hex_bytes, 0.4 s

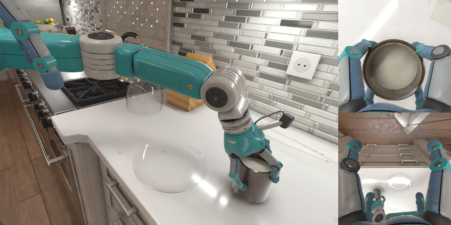R -178 61 181, 0 100 0, 8 0 100, 126, tips 0 -73 123, 72 0 123, 0 72 123, -72 0 123. L 212 309 325, 49 87 -8, 49 -35 -80, 78, tips 0 43 122, 44 0 123, 0 -48 123, -47 0 123. Camera 1287, 3 46 89, 100 -5 0

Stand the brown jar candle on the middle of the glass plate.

7FA80080280080080000080080080080080080080080080080080080089C88C65A8117F27FF8078008008008008008008008147FE800800800
